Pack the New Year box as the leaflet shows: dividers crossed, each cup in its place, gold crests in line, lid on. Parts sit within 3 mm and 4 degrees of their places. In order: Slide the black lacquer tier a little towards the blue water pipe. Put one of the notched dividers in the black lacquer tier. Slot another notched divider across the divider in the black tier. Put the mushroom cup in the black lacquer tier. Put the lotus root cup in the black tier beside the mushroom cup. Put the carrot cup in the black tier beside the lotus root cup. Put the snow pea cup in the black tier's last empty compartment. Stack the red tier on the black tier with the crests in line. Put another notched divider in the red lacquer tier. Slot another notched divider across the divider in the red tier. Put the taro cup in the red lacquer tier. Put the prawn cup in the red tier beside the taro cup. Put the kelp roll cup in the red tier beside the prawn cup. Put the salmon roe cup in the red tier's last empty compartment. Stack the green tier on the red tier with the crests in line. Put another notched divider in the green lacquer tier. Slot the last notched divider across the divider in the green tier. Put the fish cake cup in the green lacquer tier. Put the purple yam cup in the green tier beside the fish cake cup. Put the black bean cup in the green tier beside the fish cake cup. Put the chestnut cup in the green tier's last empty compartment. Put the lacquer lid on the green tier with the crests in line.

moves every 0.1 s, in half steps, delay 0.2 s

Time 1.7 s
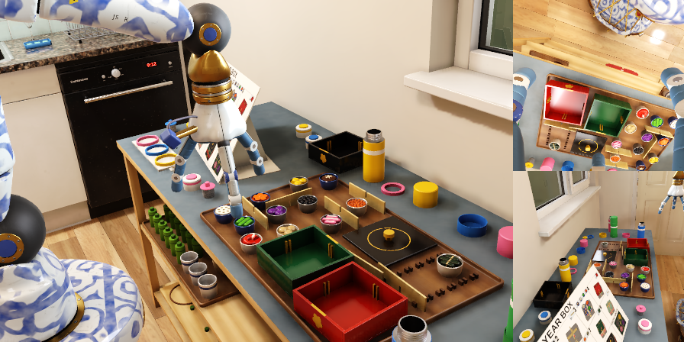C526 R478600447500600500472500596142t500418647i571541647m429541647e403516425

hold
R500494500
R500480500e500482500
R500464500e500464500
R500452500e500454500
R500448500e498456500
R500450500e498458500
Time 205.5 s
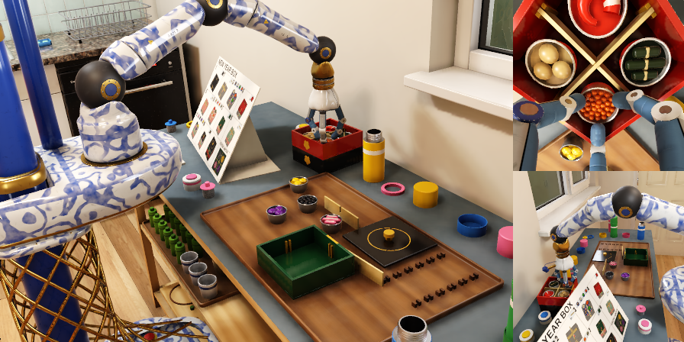C526 R536654619500600500574500432036t500475646i523513646m477513646e466553603

Rt500505499i491496497m509496497
Rt500499500i498500499m502500499
R500492500t500492501i506504500m495504500
R500486500t500490501i507505501m494504501
R498476499
R498470499t500497500i503502500
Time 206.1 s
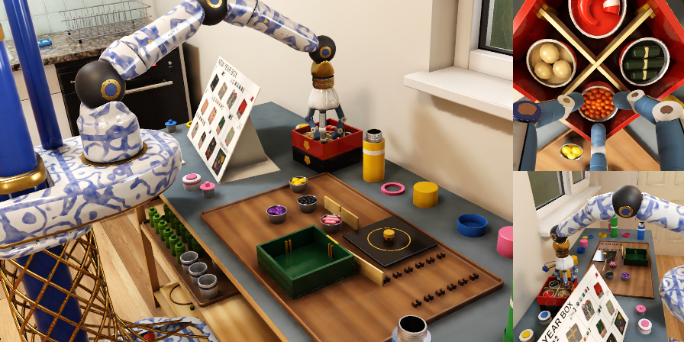C526 R536652619500600500574500432046t500469646i527515646m474515646e465552603

R500464500m499501500
R500464500e491486501
R500476500e492494504
R500490500
hold
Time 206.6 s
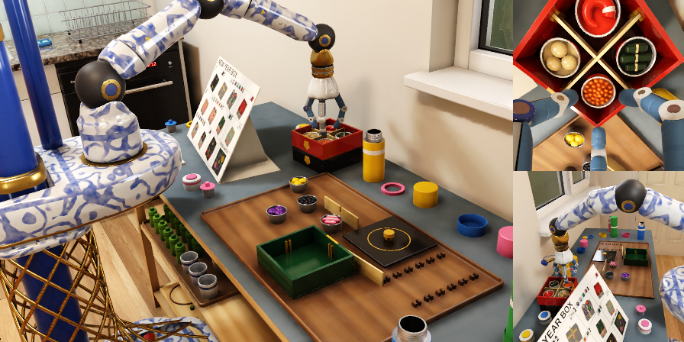C526 R536644619500600500574500433052t500466646i530517646m471517647e463548603

hold
R491496484500512500500t500494500i505503500m495503500
R481490465500524500500t500489500i510506500m490506500
R471488445500538500500t500484500i514508500m486508500
R466488435501546498500t500483500i515509500m484509500
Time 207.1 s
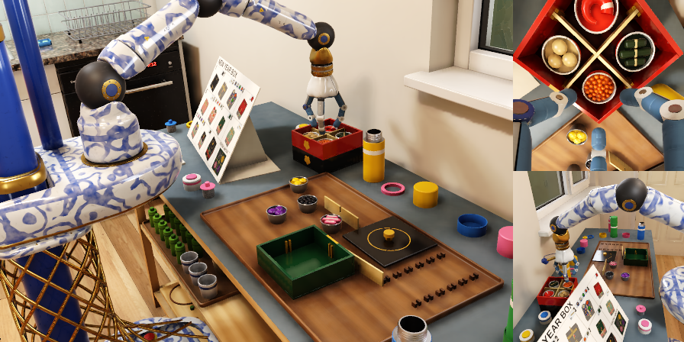C526 R534643616500600500568500427062t500460647i534519646m467520647e462545603

R463490427501550498500t500483500i516509500m484509500
R462492422500554500500t500483500i516509500m484509499
R465498421498554499500t500483500i516509500m484509499
R467502422498554499500t500482500i516509500m484509500
R467502420498554499500t500483498i515509498m484509498
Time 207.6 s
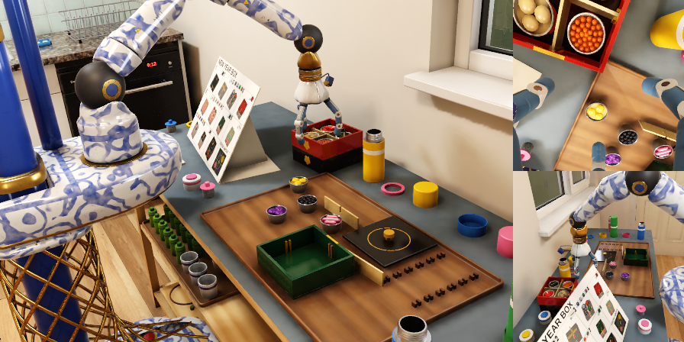C526 R524641595502600500524500403124t500430647i561535647m440535647e455534599

R469504416498556499500t500483495i515509495m485509495
R471506417498556499500t500485493i515509491m485508491
R473506418498556499500t500483489i516509489m484509489
R474506418498556499500t500488491i512507491m488507491
R477506417498556499500t500492493
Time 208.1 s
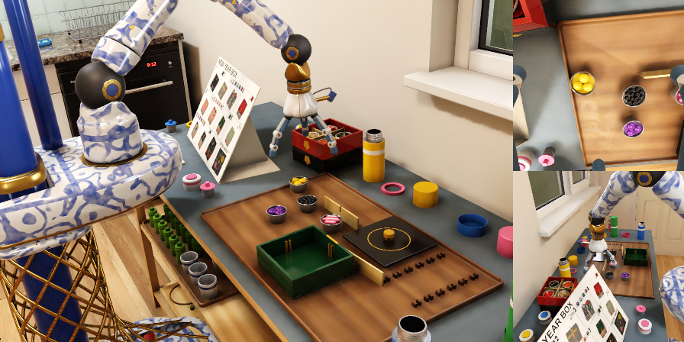C526 R516643573503600498473499404142t500403637i584549637m416548637e454530595

R478506415498554499500t500497497
R480506416498554499500e517508489
R480506414498556499500
R484506415497556501500
R485508414497556501500
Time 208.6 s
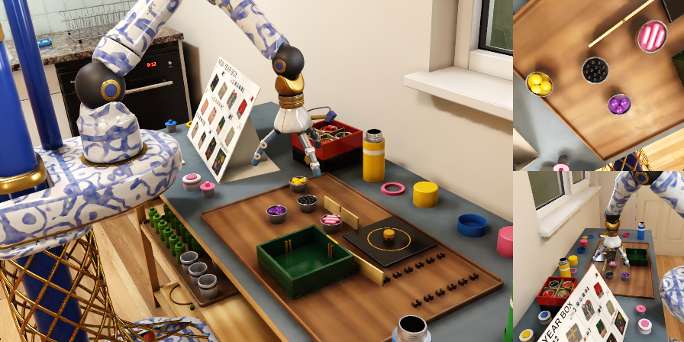C526 R511644553502600496433499426142t500398633i589551634m412551634e457530591

R487508414497556501500
R488506415498554499500
R490506416498554499500
R493506414497554501500
R495508413497554501500
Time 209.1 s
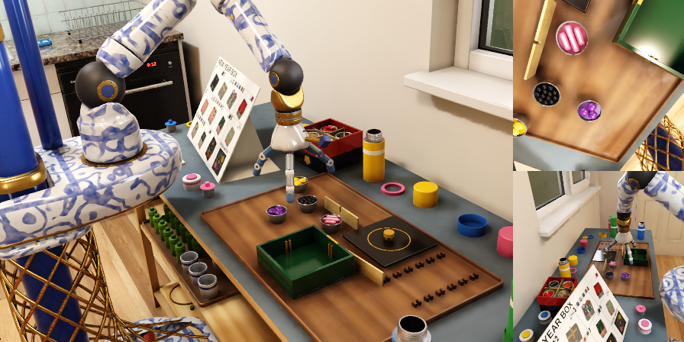C526 R508646531499600495405498468142t500398633i589551634m412551634e466535584

R497512414497554501500
R497516414497554501500
R499520415497552501500
R500524417498552499500
R503530422498548499500
